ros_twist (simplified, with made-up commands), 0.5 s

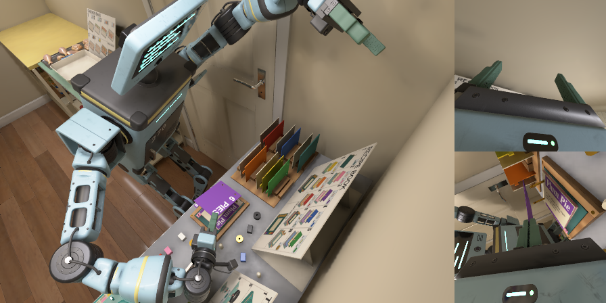R 460 -249 100, -29 93 -22, -6 -25 -97, 1. L 734 3 587, 77 -54 -34, -32 -78 54, 110. Base. Camera 711 -472 811, -36 53 -77, 89 44 -12

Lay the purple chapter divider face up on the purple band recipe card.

right_twist: {linear: {x: 0.000, y: 0.000, z: -0.010}, angular: {x: -0.01, y: 0.01, z: 0.00}}
right_gripper: {position: 0.000}
left_twist: {linear: {x: 0.000, y: 0.000, z: 0.000}, angular: {x: 0.00, y: 0.00, z: 0.00}}
left_gripper: {position: 0.110}
cmd_vel: {linear: {x: 0.000, y: 0.000}, angular: {z: 0.000}}
